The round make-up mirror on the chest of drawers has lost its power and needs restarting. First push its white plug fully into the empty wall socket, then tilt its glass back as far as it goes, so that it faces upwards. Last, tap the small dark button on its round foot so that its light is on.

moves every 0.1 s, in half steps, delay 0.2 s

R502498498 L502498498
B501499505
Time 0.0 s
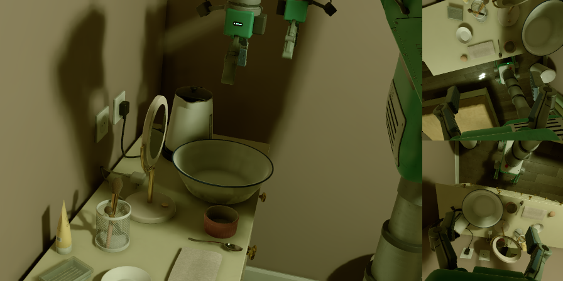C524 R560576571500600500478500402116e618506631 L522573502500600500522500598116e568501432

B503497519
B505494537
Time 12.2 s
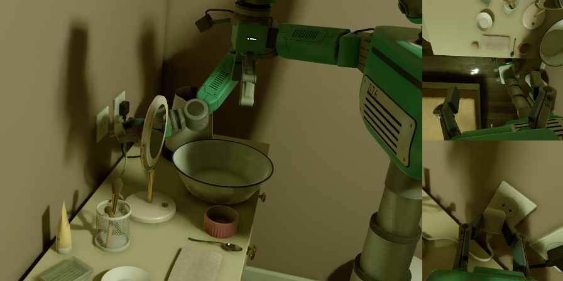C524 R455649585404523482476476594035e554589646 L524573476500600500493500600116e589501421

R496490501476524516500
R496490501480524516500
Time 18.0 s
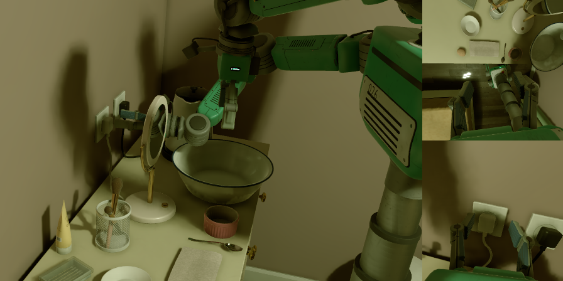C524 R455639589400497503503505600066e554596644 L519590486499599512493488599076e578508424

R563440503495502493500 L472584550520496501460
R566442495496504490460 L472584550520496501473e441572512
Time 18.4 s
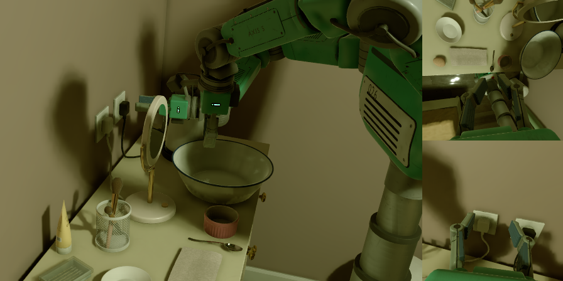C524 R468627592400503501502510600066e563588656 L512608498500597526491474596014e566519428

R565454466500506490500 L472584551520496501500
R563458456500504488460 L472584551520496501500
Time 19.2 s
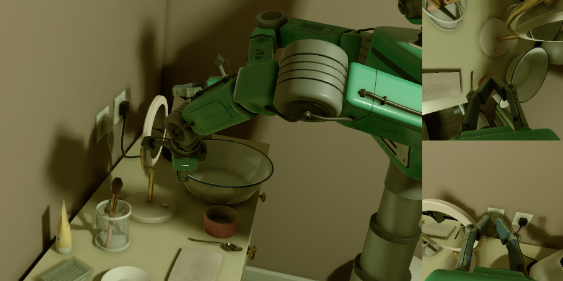C524 R493611573403522507510511599000e555579649 L499648522498585553485448584000e546560438

R491498426501506492500e452512423 L471580546513496506500
R489500439501504494500e464514435 L474570539513496506500
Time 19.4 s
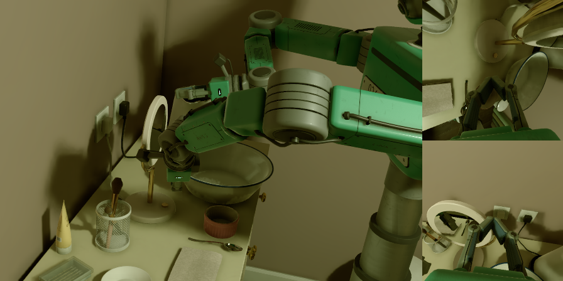C524 R493610567404526509512511599000e551579644 L496655526496583556485444582000e545566439

R491502449501504496500e470504446 L477558532512496508500
R490502455e477506451 L480552526509496507500
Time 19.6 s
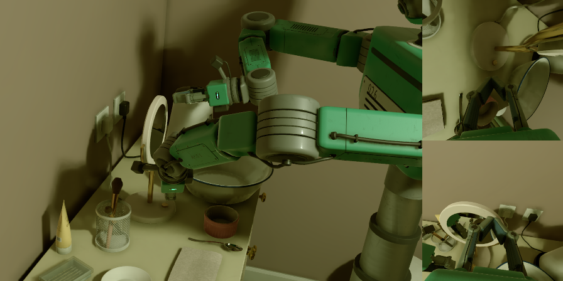C524 R492610559405529511515510598000e546580636 L493665532495580560485440579000e544577444

R492496463502502498500 L483536519507496505500
R495496472 L490526512507498505500
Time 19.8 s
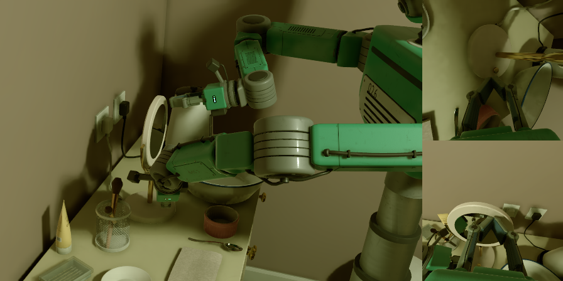C524 R491611554406530513516509598000e543580630 L491672536493577563485436576000e545587447

R499500484500500498500 L497514505
hold
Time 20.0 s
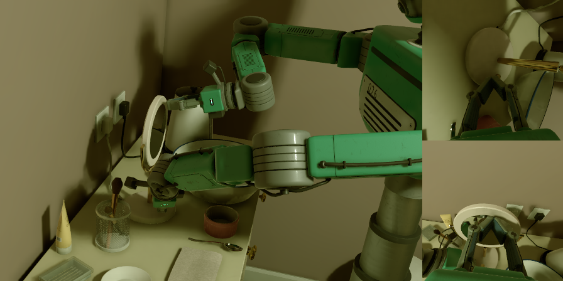C524 R489611550406531514517509598000e541581625 L488676538491575565485434574000e546593450

hold
hold
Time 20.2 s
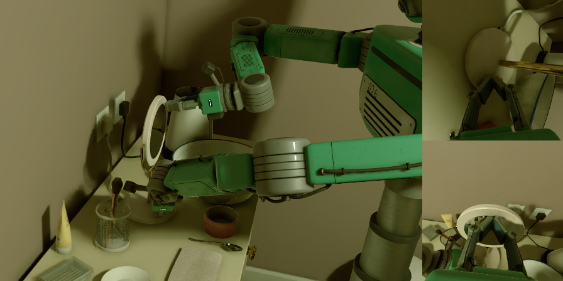C524 R489611548406532514518509598000e540581623 L488678539490574567486433573000e547596451

R504496497
hold
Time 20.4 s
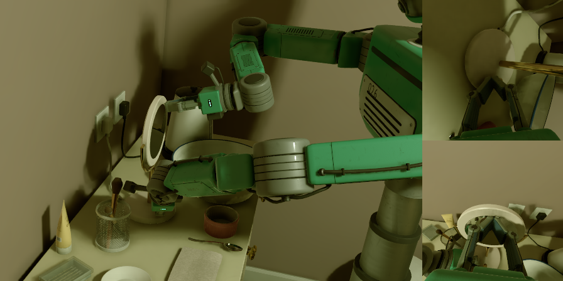C524 R489611548406532514518509598000e540581623 L487678539489574567486433573000e547596451

L504494497
L505492495
hold
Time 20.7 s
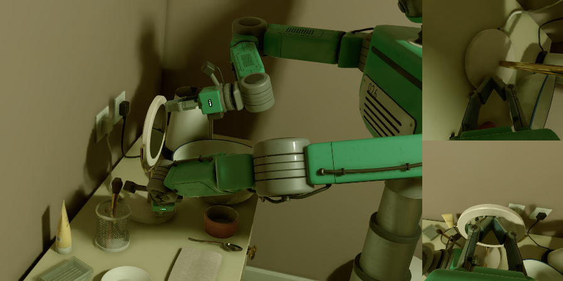C524 R489611548406532514517509598000e540581623 L487678539489574567486433573000e547596451

hold
hold
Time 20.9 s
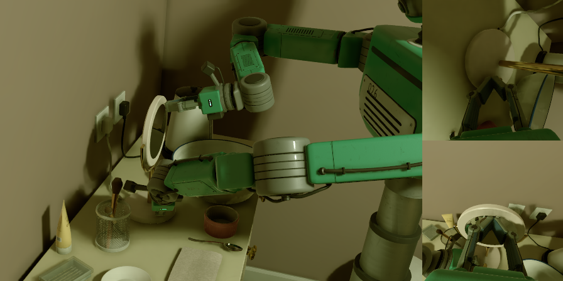C524 R489611548406532514517509598000e540581623 L488678538489574566486433573000e546595450

R500498498 L504502499
R496496499 L504508499
R492496499 L504514499
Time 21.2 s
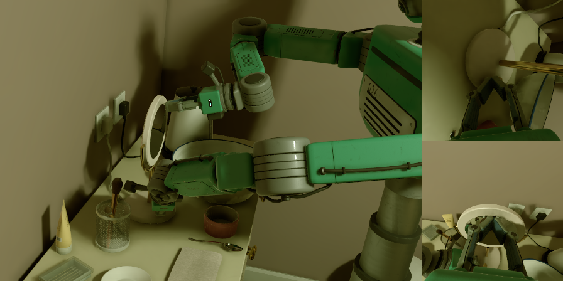C524 R489611548406532514517509598000e540581623 L488678538489574567486433573000e546595450

R492496499 L504516497500498500500
R494496499 L504516497
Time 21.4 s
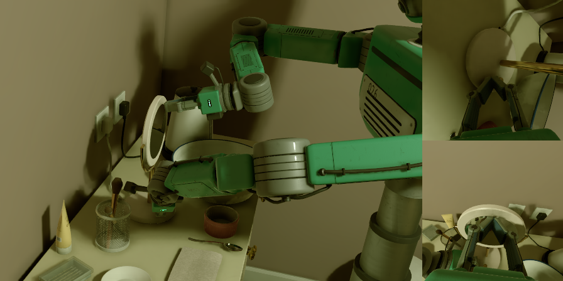C524 R488611548406532514517509598000e540581623 L488679538489574566486433573000e547596450

R492496499 L506522497
R488498500 L504528497
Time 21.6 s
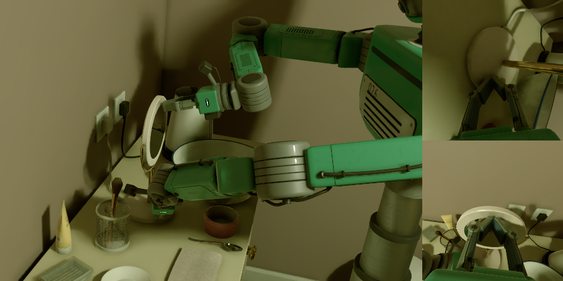C524 R487611548406532514517509598000e540581623 L488680539489574567486432572000e547597451

R484500501 L504532497
R478502502
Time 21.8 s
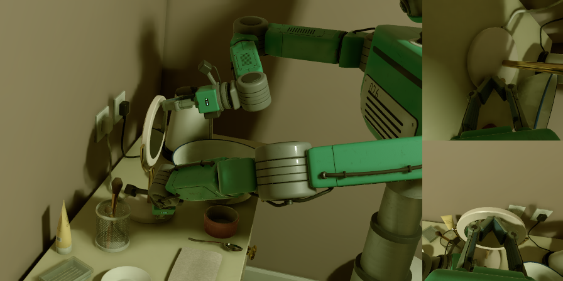C524 R487611548406532514517509598000e540581623 L488680539488573567486432572000e547598451

R474500504
R467498506500502500500
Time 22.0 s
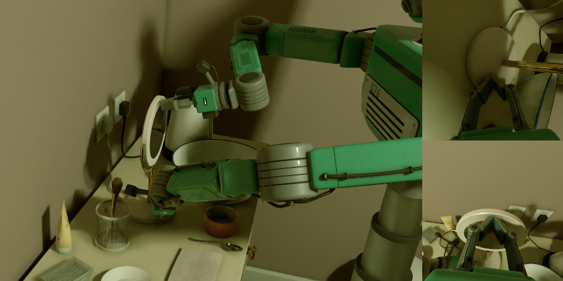C524 R486611548406532514517509598000e540581624 L488680539488573567486432572000e547599451

R465496508
R465494510
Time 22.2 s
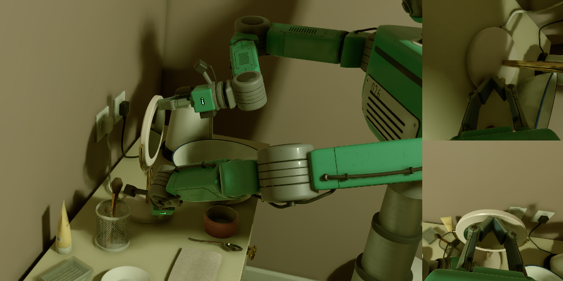C524 R483611548406532513517509598000e540580624 L486680539486573568486431571000e548599452

R466492512
R465496510
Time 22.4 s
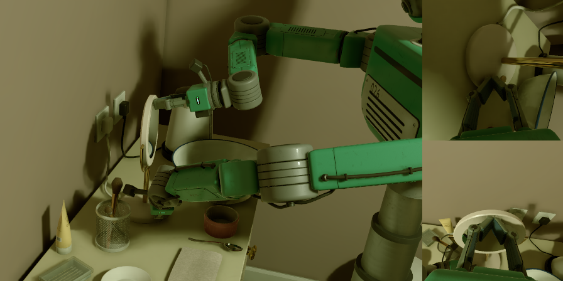C524 R481611548406532514517509598000e540580624 L486680539486572568487431571000e548599452

R467500510
R473504507
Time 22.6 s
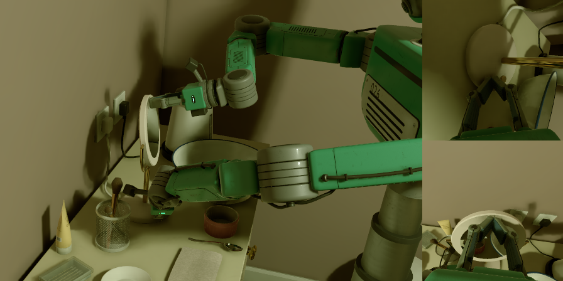C524 R478610549406532514517509598000e540580624 L486680539486572568487431571000e548599452

R475506506
R477506508
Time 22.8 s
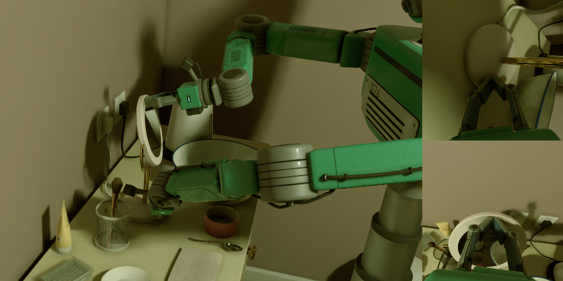C524 R475610549406532514517509598000e540580624 L486680539486572568487431571000e548599452

R481508507
R485506507
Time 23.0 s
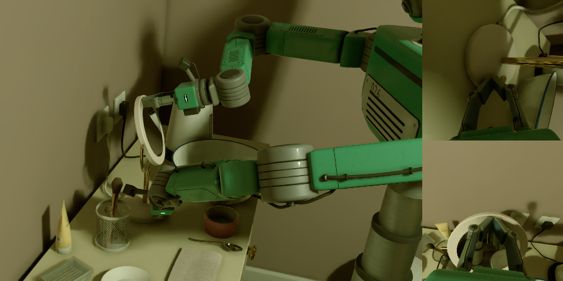C524 R474611549406532514517509598000e540580624 L486680539486572568487431571000e548599452

L515532495
hold
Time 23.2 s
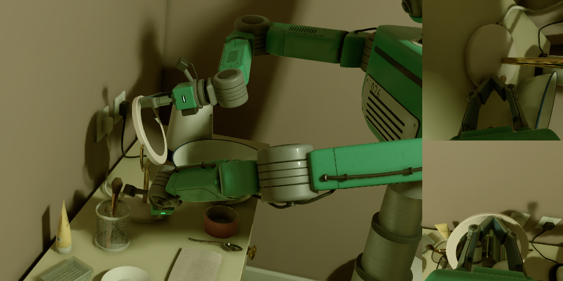C524 R473611549406532513517509598000e540580624 L486680539486572568487431571000e548599452

hold
R489506506 L515536495
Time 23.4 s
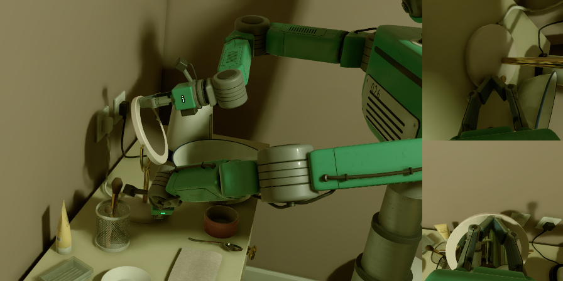C524 R473611549406532513517509598000e540580624 L486680539486572568487431571000e548600452

R487508506 L515538495
R485512507 L515540495
R483514507
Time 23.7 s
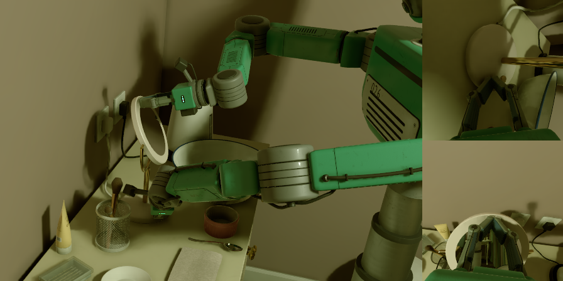C524 R473611549406532514517509598000e540580624 L486680539486572568487431571000e548600452

R483514507
R483514507
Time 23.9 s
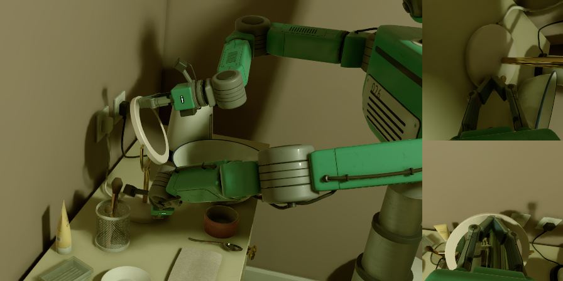C524 R472611549406531514517509598000e540580624 L486680539486572568487431571000e548600452

R485514507
R485514507
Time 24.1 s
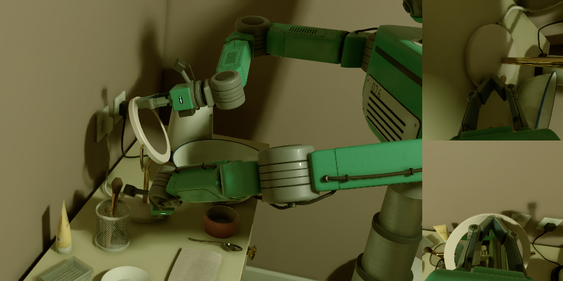C524 R471612550406531514517510598000e540581623 L486680539486572568487431571000e548600452

hold
hold
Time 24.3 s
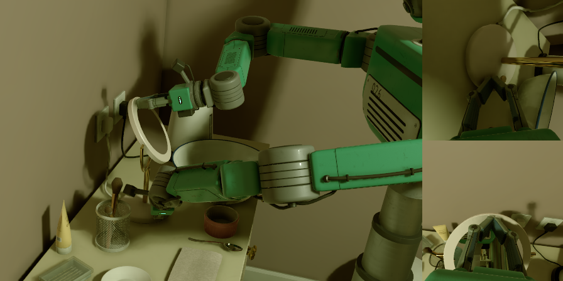C524 R471612550406531514517510598000e540581623 L486680539486572568487431571000e548600452

R501506506 L513536496
R519496503 L510532498
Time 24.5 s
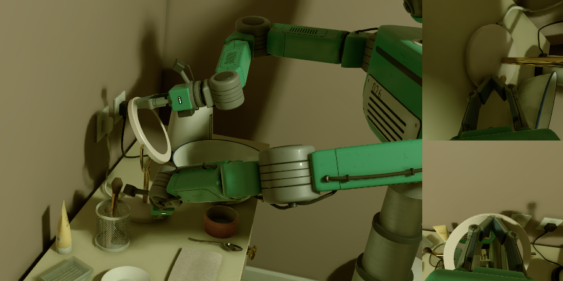C524 R471612550406531514517510598000e540581623 L486680539486572568487431571000e548600452

R542486499 L508524499
R561472491500500500540 L506514499
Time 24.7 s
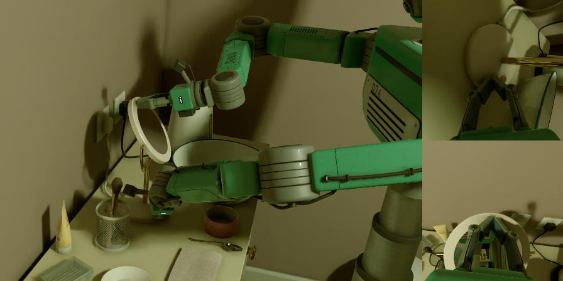C524 R472612550406532514518509598000e540581623 L486680539486572568487431571000e548600452

R569474488500500500540 L504504499
R568480484500500500540 L502492502
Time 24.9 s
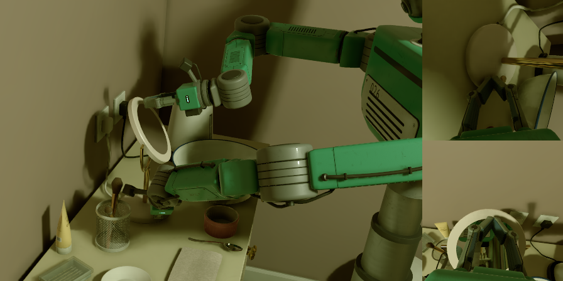C524 R477610550406532514518509598000e540580624 L486680539487573567486432572000e548599452

R564486483500500500540 L503484506
R558488486500502500540 L504476511
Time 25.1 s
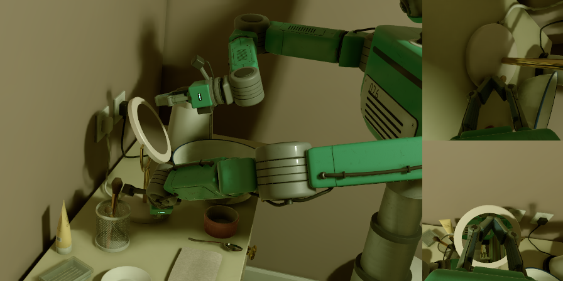C524 R484608548406532514517509598000e540579624 L486680539488574567486432572000e547599453

R549490487500502500540 L507476517
R535494490502500500540 L508478521
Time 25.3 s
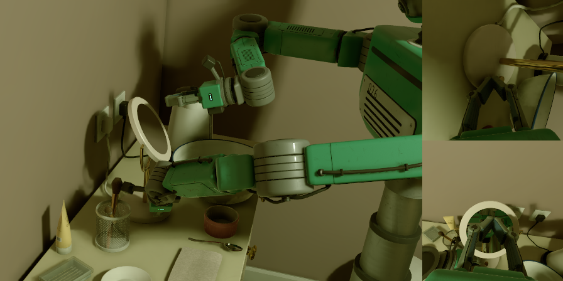C524 R490607547406532514517509598000e540578623 L486679540489574566485433572000e547597453

R519498493502500500540 L508486523
R508498497500500500540 L506494525
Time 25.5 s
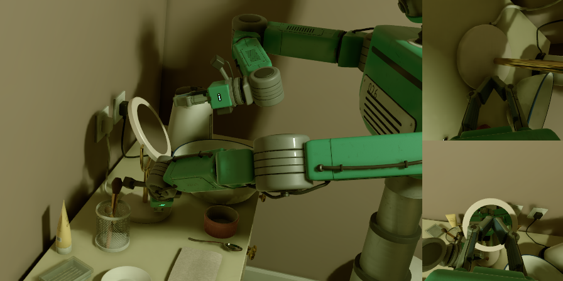C524 R495607546406532514518509598011e539578622 L486677542489574566485433573000e547595454

R504498497500500500540 L506500523
R502496498500500502540 L508504521
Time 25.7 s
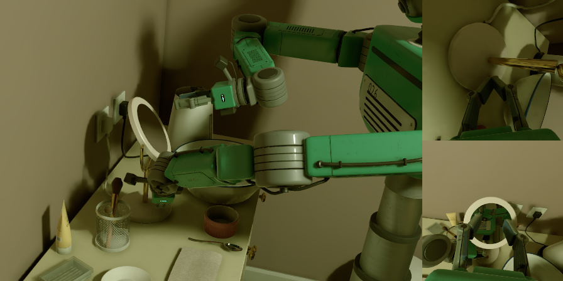C524 R496607546406532514518509598055e539578621 L487676546489574566485433573000e547595457

R504496497500500502536 L504510513
R504498497500500500500 L505514505
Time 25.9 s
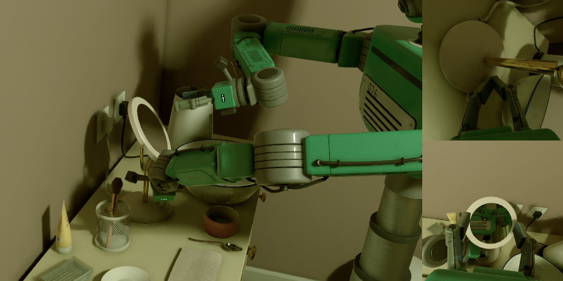C524 R496607546406532514518509598095e539578621 L487676548489574566485433573000e547596460

L504512501
L504510497
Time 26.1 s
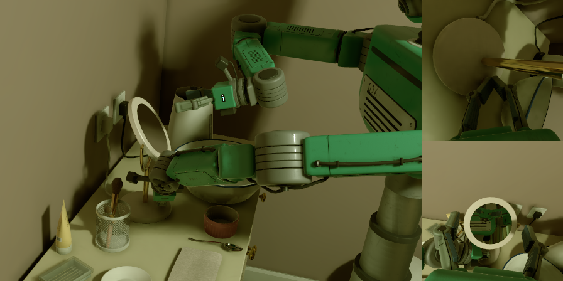C524 R496607546406532514518509598116e539578621 L487678549489574566485433573000e548597461

R502496498 L504506497
L504504497
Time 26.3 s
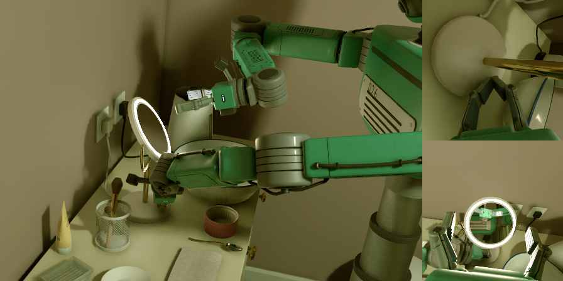C524 R496607546406532514518509598116e539579621 L487679549489574566485433573000e548598462

L504496497
L504488497e499502494
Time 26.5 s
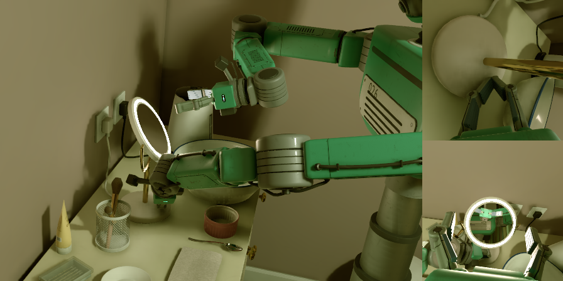C524 R496606546406532514518509598116e539579621 L487679549489574567486432572000e549599462

L507480493
L510476488
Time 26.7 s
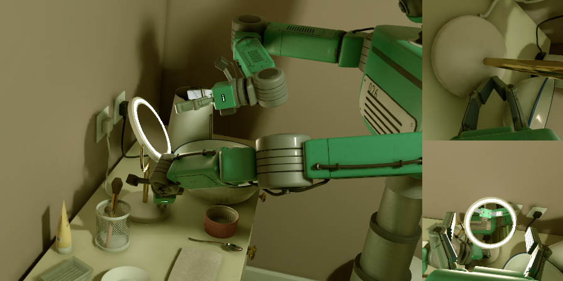C524 R496607546406532514518509598116e539579621 L487679549489574566485433572000e549599462

L508480488
hold
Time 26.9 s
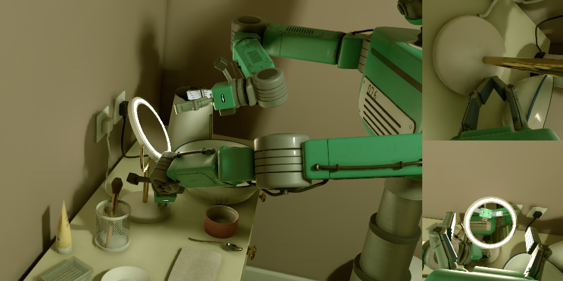C524 R496607546406532514518509598116e539579621 L488677549489574566485433573000e548598460

hold
L502496500
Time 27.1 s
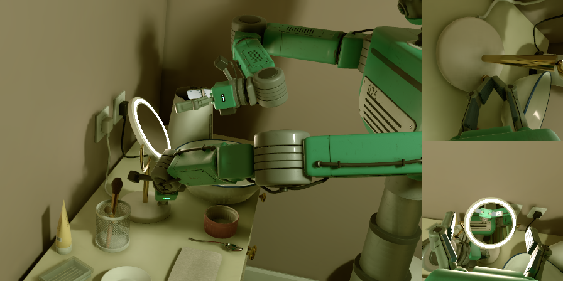C524 R496606546406532514518509598116e539579621 L488676548489574566485433573000e547595457

hold
hold
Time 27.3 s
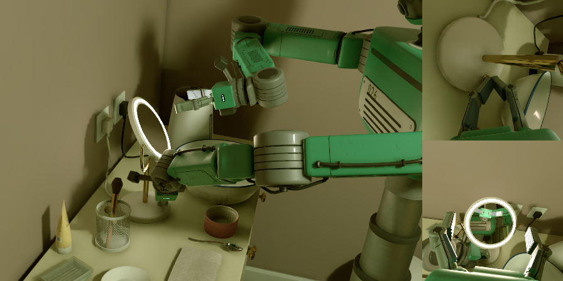C524 R496607546406532514518509598116e539579621 L488676548489574566485433573000e547595458

L517488491
L531480480
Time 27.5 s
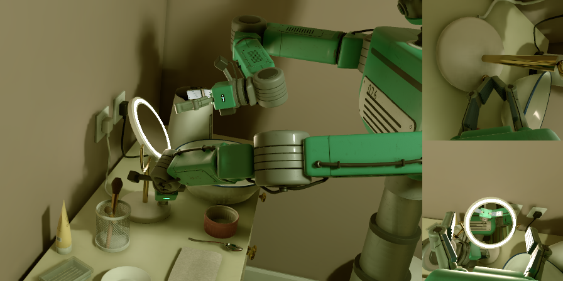C524 R496607546406532514518509598116e539579621 L488676548489574566485433573000e547595458

L542470464
L549464453
